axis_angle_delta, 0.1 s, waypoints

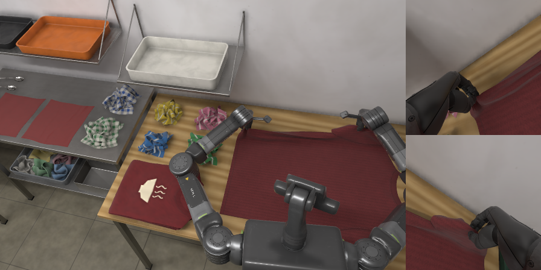R 686 -304 107, 4 -1 -100, 98 -18 4, 0, tips 17 44 122, 21 59 125, 4 58 124, -12 54 121, -28 56 109. L 690 165 73, 0 0 -100, -100 5 0, 0, tips 12 -49 120, 21 -55 126, 4 -58 126, -12 -49 122, -28 -51 109. Base. Camera -319 108 1293, 61 16 -78, 14 -99 -10

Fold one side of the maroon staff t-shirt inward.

right position: -3.2 0.3 1.6; rotation: 0.04 -0.03 -1.00 2.9; thumb: 0.0 1.2 -0.5; index: 0.0 -1.0 -0.3; middle: 0.0 -0.4 -0.2; ring: 0.0 0.1 0.0; little: 0.0 0.1 0.0
left position: -1.6 0.2 0.3; rotation: -0.01 0.32 0.95 0.2; thumb: 0.8 -2.3 -1.3; index: -0.2 2.0 -0.9; middle: 0.1 1.2 -0.5; ring: 0.0 0.0 0.0; little: 0.0 -0.1 0.0
base: 0.0 0.0 0.0
